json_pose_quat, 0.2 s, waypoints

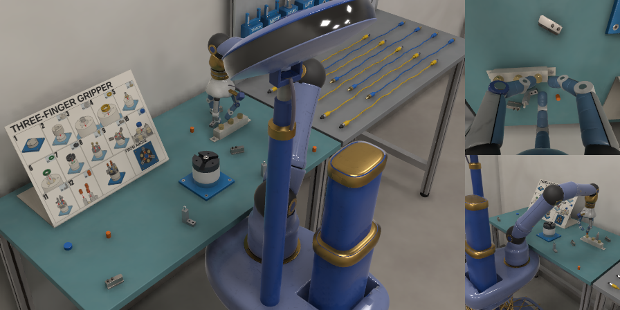R 455 -201 83, -1 1 -100, 55 83 0, 22, tips 0 -20 145, 16 9 144, -16 10 145. Base. Camera -679 967 1170, 54 -58 -61, -73 -68 1
{"arm": {"position": [0.455, -0.201, 0.083], "rotation": [0.005, -0.288, -0.958, -0.001], "gripper": 0.022, "thumb": [0.000, -0.020, 0.145], "index": [0.016, 0.009, 0.144], "middle": [-0.016, 0.010, 0.145]}, "base": [0.000, 0.000, 0.000]}

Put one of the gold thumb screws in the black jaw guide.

{"arm": {"position": [0.462, -0.211, 0.073], "rotation": [0.002, -0.263, -0.965, 0.001], "gripper": 0.031, "thumb": [0.000, -0.024, 0.147], "index": [0.020, 0.012, 0.147], "middle": [-0.020, 0.012, 0.147]}}
